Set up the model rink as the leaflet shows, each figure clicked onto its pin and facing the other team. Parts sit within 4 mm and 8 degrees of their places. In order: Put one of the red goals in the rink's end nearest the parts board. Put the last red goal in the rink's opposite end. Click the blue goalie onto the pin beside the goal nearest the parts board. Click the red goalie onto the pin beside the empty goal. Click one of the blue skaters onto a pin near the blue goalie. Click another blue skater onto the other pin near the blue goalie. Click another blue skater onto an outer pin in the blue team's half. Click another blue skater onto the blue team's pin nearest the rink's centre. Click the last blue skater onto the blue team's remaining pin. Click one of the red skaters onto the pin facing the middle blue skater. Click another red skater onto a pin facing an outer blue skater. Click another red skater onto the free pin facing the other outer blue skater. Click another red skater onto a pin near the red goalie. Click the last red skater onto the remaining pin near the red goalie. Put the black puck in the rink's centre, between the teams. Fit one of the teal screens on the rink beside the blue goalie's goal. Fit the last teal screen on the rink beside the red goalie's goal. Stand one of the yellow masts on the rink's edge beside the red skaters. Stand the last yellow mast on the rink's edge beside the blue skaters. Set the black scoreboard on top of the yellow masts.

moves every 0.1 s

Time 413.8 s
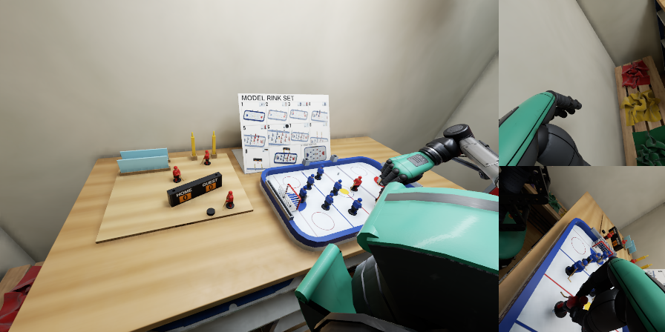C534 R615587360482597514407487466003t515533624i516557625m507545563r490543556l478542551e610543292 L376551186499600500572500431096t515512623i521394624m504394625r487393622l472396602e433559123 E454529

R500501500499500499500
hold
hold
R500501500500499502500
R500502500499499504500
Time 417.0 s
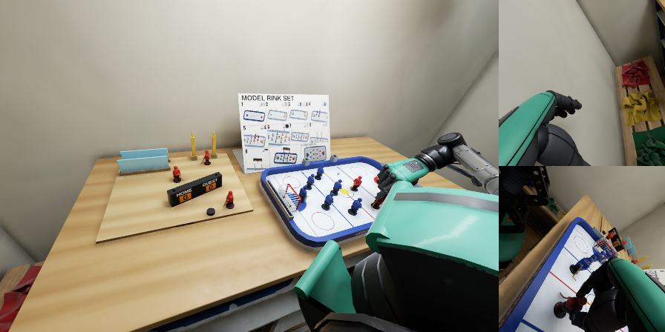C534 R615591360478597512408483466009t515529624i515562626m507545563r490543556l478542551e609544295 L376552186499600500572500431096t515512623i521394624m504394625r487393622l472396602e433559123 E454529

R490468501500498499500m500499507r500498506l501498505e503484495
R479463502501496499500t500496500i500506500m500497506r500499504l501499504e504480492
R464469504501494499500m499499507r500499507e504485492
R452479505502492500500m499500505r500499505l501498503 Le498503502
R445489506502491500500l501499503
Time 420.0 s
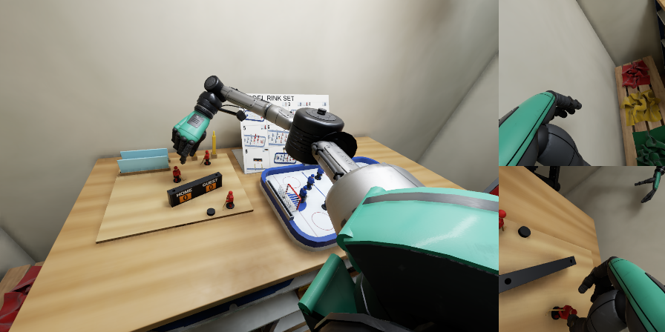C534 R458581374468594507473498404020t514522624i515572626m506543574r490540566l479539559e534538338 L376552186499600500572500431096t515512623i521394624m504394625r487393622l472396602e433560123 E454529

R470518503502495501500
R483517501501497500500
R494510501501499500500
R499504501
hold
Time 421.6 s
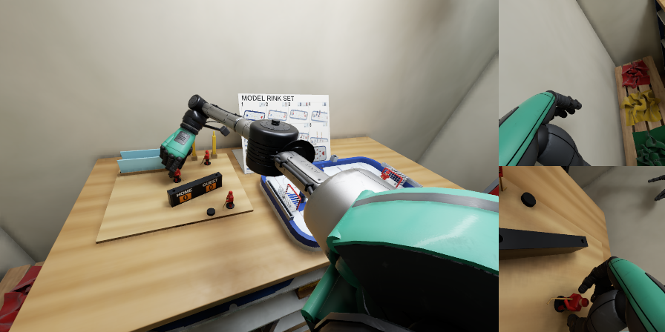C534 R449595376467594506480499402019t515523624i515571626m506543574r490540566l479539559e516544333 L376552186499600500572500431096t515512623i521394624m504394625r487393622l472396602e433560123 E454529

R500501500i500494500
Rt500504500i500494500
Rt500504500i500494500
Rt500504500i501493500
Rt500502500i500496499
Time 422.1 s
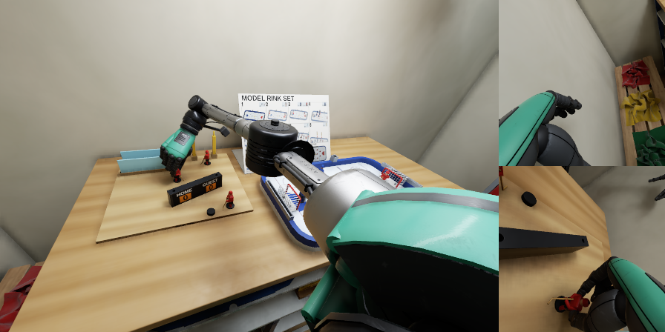C534 R449596376467594506480499402009t515528625i515563626m506543574r490540566l479539559e516544333 L376552186499600500572500431096t515512623i521394624m504394625r487393622l472396602e433560123 E454529

Rt500508498i501491497m500500499r500500499l500501499
R500498500t501514496i502486495m500500497r500500497l501500497
R500495500t502517495i503485495
R502488500500501500500t502518495i503484495m500500497r500500497l501501497
R505481501500503500500m500500497r500500497l501501497e517489506
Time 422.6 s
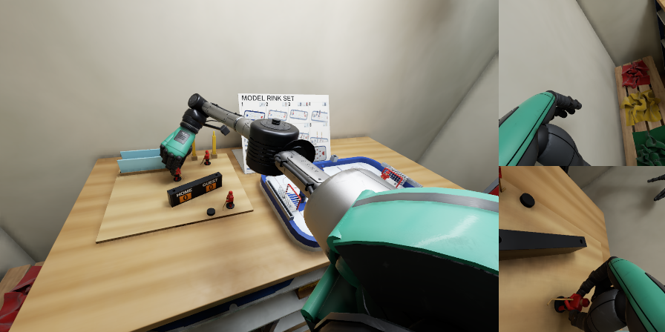C534 R449594375467594506479499402008t515530624i516561626m506543571r490540563l479539556e517543333 L376552186499600500572500431096t515512623i521394624m504394625r487393622l472396602e433560123 E454529

R515472502500508500500i502483494m500500497
R526467504500513500500t502516495m500500497r500500497l500500498
R539467506500518500500
R547471506500522501500m500500497r500501497l500500498
R552478506499525501500
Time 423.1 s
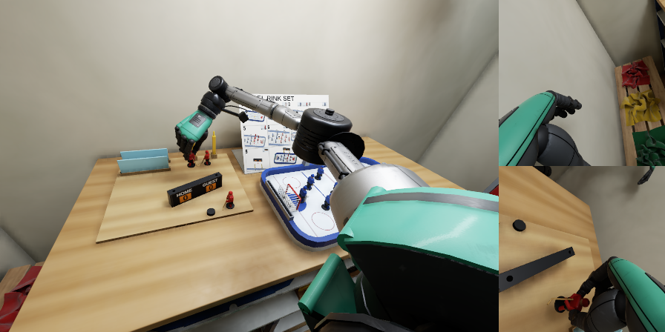C534 R464579378470594515456500410008t515530624i516561626m506544567r490540559l479540553e545537338 L376552187500600500572500431096t515512623i521394624m504394625r487393622l472396602e433560123 E454529

R553483507499527501500m500500497r500501498l500501499e569494489
R554487507499527500500
R555490507500527500500
R555492508500527500500m500501498r500501499l500501499
R555493509499527500500
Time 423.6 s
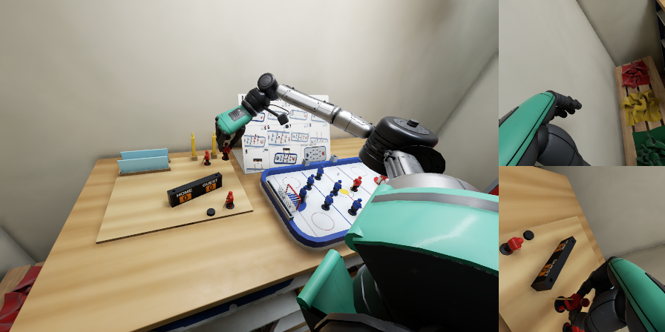C534 R492573383479594527419499441008t515530624i516561626m506544564r490541557l478541552e578536329 L376552187500600500572500431096t515512623i521394624m504394625r487393622l472396602e433560123 E454529

R555495509499528500500
R555496508500528500500r499501499
R556497508500528500500
R556498508500527499500e531505469
R555500509500527499500e526506470
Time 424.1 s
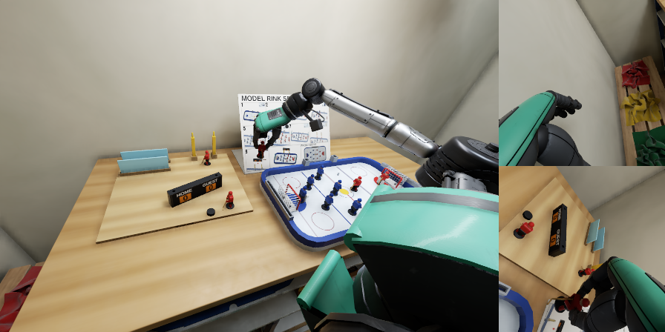C534 R521571388494594533401498486008t515530624i516561626m506545562r490543556l478542551e597538313 L376552187499600500572500431096t515512623i521394624m504394625r487393622l472396602e433560123 E454529

R554500509500528500500e523506470
R555499510500528500500
R556500509500528500500
R555500510500527500500
R555499510500527499500
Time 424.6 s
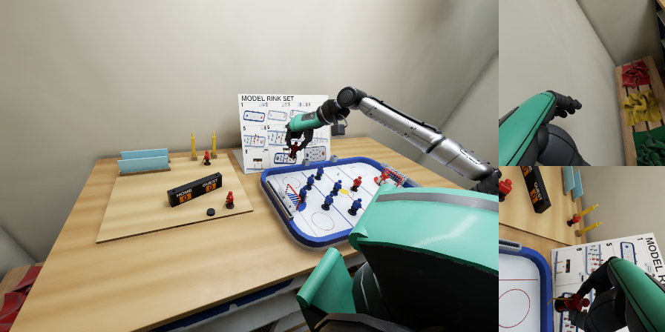C534 R549571393509595531406498535008t515530624i516561626m506545562r490543556l478542551e607539299 L376552187499600500572500431096t515512623i521394624m504394625r487393622l472396602e433560123 E454529

R555500510500528499500
R555501510500528500500
R555504510500528500500e506499485
R555506510500528500500
R554511510500527499500
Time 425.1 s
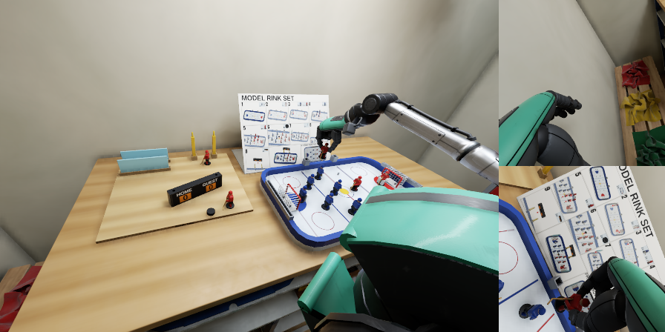C534 R578573398523595522434498575008t515530624i516561626m506545562r490543556l478542551e611537292 L376552186499600500572500431096t515512623i521394624m504394625r487393622l472396602e433560123 E454529

R553515509500526499500
R545522508501522499500
R536527506501518500500
R522527504500511500500
R511523502500505499500e500504501
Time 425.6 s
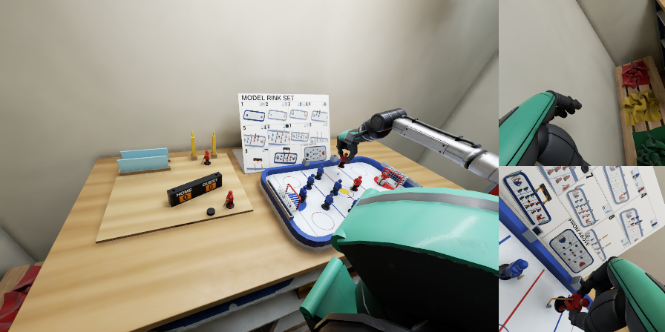C534 R599584401529595513465498594008t515530624i516561626m506545562r490543556l478542551e611536290 L376551186499600500572500431096t515512623i521394624m504394625r487393622l472396602e433560123 E454529

R502514501
hold
R500500500500500500500
R500499500
R500500500
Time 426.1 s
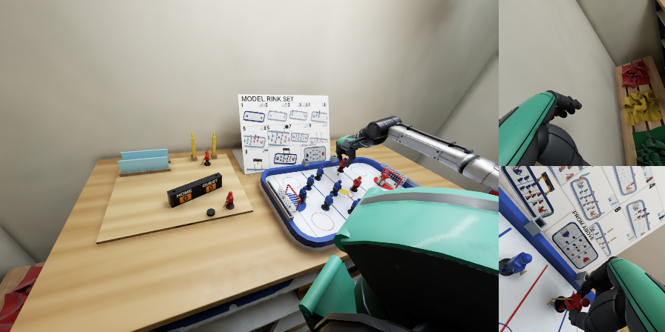C534 R600588402530595513466498594008t515530624i516561626m506545562r490543556l478542551e611537291 L376552187499600500572500431096t515512623i521394624m504394625r487393622l472396602e433560123 E454529

R499502500
R499503500500501500500
R499505500
R500506500
R500507500
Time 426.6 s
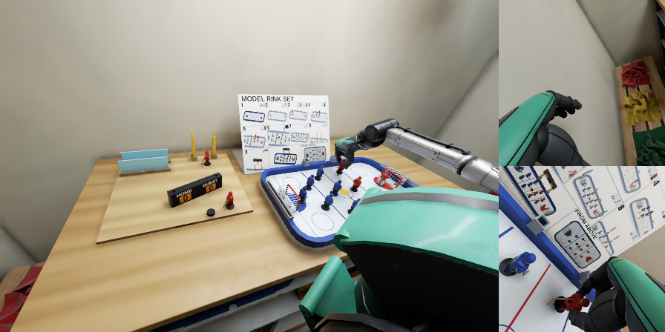C534 R600590402530595512467498594008t515530624i516561626m506545562r490543556l478542551e611537291 L376552187499600500572500431096t515512623i521394624m504394625r487393622l472396602e433560123 E454529

R500507500
R500505500
hold
hold
hold
R500502500
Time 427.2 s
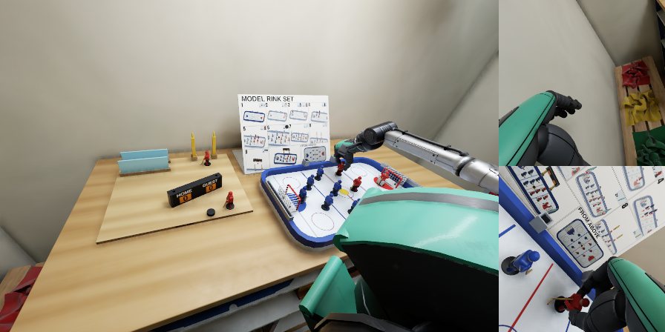C534 R599592402530595512467498594008t515530624i516561626m506545562r490543556l478542551e611538291 L376552187499600500572500431096t515512623i521394624m504394625r487393622l472396602e433560123 E454529

R500505500
R500509500
R500510500
R500509499
R501507500
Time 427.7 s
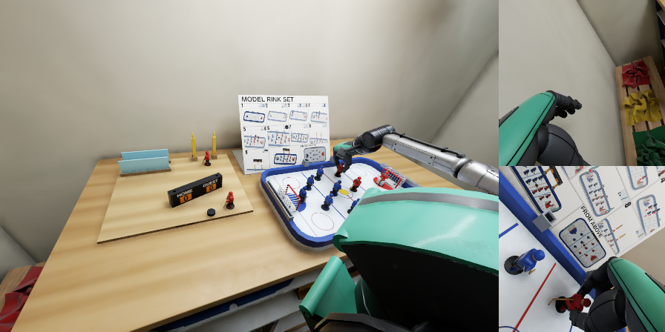C534 R599594402530595513466497594008t514530624i515561626m506545562r490543556l478542551e611538292 L376552187500600500572500431096t515512623i521394624m504394625r487393622l472396602e433560124 E454529

R501502500
R501497500
R501497500
hold
hold
hold
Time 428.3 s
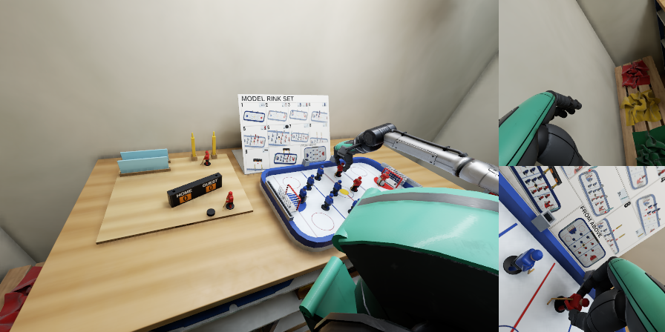C534 R600593402530595512466498594009t516529624i516561626m506545562r490543556l478542551e611537291 L376552187499600500572500431096t515512623i521394624m504394625r487393622l472396602e433560123 E454529

Rt502513496i502488496
R500499500t501504499i501496499
Rt500499500i500501500
Rt500499500
Rt499498500i499502500
R499498500t500498500
R498489500t500495500i500507500m500500502r500499501l500499501
R495477500t500494500i500508500r501497503
R487467500500501501500t500496500m500500505r500498506l501498505
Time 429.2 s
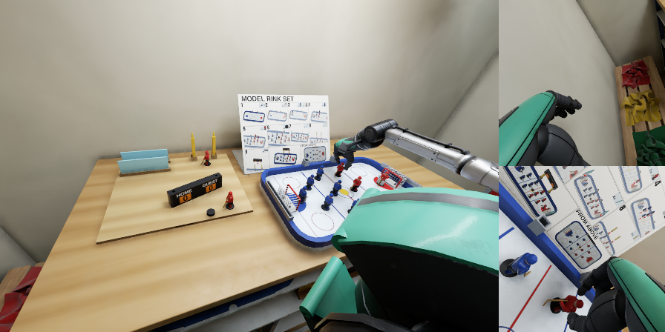C534 R599589402530595512467498594018t516523624i516569626m506545564r490541557l478541551e611537291 L376552187499600500572500431096t515512623i521394624m504394625r487393622l472396602e433560123 E454529

R476462501500502501500m500500506r500499504l501499504e497499507
R462463502499503501500m500500506r500500503
R453468503499503501500i500500499m500500506r500500502l500500502
R447475503499504502500t500501500m500500502r500500502
R445481503499504502500m500500502r500500502l500500502
